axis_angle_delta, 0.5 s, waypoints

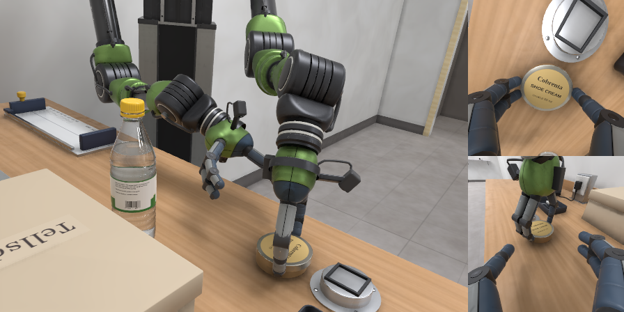R 700 151 71, 90 24 -36, 31 -94 15, 101, tips 0 -60 146, 12 58 147, -12 58 147. L 800 195 31, 0 3 -100, 93 -36 -1, 78, tips 0 49 145, 12 -46 146, -12 -45 146. Camera 1259 49 359, -92 12 -38, 9 99 8

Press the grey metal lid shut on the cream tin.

right position: 0.0 0.0 0.0; gripper: 10.2; thumb: 0.0 0.0 0.0; index: 0.0 0.0 0.0; middle: 0.0 0.0 0.0
left position: 0.0 0.0 -0.4; rotation: -0.94 0.35 -0.03 1.3; gripper: 6.3; thumb: 0.0 -0.5 -0.1; index: 0.0 0.4 0.0; middle: 0.0 0.3 0.0
